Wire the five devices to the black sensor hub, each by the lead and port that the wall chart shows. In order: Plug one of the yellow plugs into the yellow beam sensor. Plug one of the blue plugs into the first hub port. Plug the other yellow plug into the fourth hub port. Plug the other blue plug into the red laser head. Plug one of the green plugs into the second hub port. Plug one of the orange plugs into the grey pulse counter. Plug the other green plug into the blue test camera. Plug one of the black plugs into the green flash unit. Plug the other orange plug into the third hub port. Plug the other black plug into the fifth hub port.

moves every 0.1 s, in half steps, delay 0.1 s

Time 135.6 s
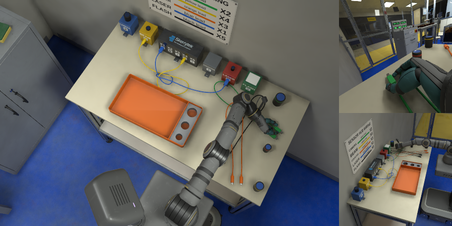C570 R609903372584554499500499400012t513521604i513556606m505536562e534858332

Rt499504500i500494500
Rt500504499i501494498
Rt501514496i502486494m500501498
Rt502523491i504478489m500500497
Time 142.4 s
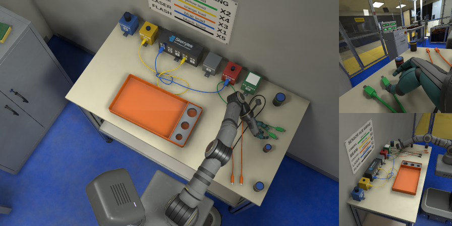C570 R598900366582555489486501401016t513519604i513559605m505537562e535846330

R525524494
R516528497
R508522498
hold
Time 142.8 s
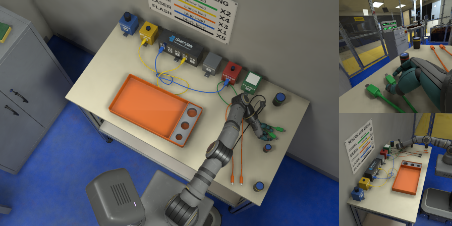C570 R602905365582555488486500401016t513519604i513559605m505537562e536851330

hold
Rt500502500i500498500
Rt500504500i500496500
hold
Rt500503500i500496500
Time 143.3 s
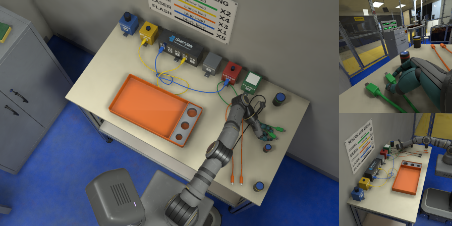C570 R602905365583555489486500401013t513521604i513557605m505537562e536852330

Rt500503500i500496500
Rt499503500i500496500
Rt499503500i500495500
R500500500i500496499
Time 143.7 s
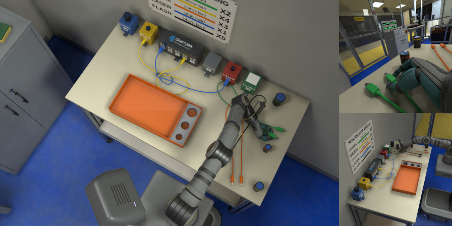C570 R602905365583555488486500401008t513524604i513553606m505537562e536852330

Rt501512496i502487495m500500498
Rt502522491i504479490m500500497
R500496500t501518494i502485494
R502474500t500509498i501493498m500500497
